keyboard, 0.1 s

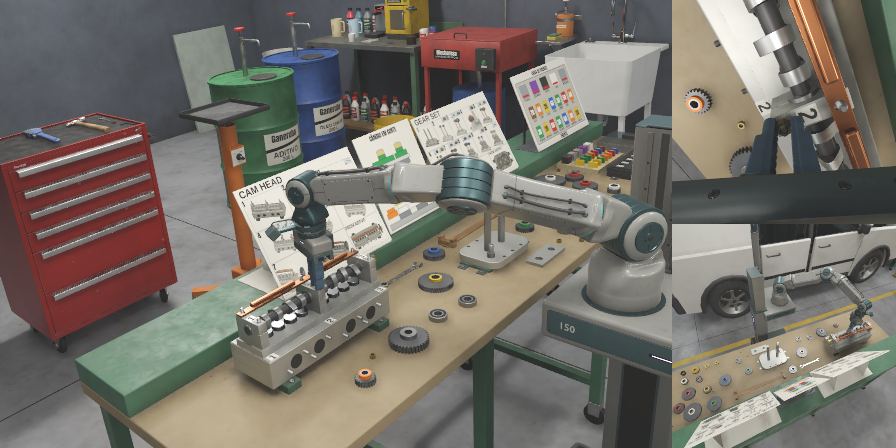R -107 725 1359, 0 100 0, -45 0 89, 12. Base. Camera 906, -4 40 92, 100 9 0

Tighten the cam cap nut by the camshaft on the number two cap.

> e1 z15
